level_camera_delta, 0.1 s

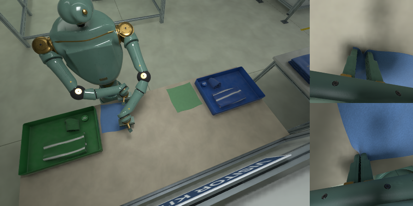R -206 1081 558, -4 100 -1, -97 -4 -26, 2. L -168 1081 348, 0 100 0, -98 0 -22, 19. Base. Camera 1094, 4 89 46, 100 -4 0

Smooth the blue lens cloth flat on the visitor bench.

R500502500500500500501 L500502501500500500495 B500500500
